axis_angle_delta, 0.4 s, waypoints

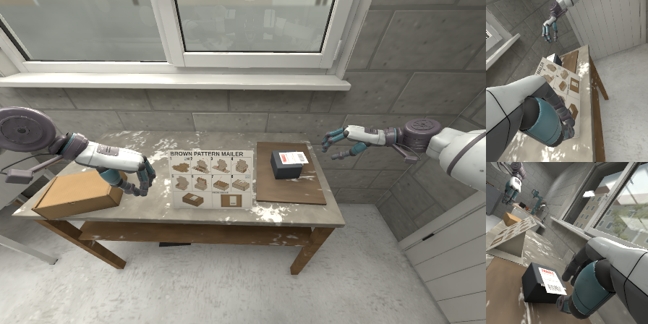R 721 -391 932, 26 46 -85, 42 74 53, 30, tips 21 33 153, 30 83 155, 6 84 155. L 554 273 966, -1 0 -100, -34 94 0, 0, tips 21 -49 153, 30 -64 155, 6 -64 154. Base. Head -4 43. Camera 229 -6 1361, 73 -5 -68, -7 -100 0

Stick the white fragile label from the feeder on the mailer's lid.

right position: 0.9 1.4 -2.8; rotation: 0.86 -0.51 0.00 8.5; gripper: 3.0; thumb: 0.0 0.0 0.0; index: 0.0 0.0 0.0; middle: 0.0 0.0 0.0
left position: 0.0 0.0 0.0; thumb: 0.0 -0.3 -0.1; index: 0.0 0.2 -0.1; middle: 0.0 0.1 0.0
base: 0.0 0.0 0.0
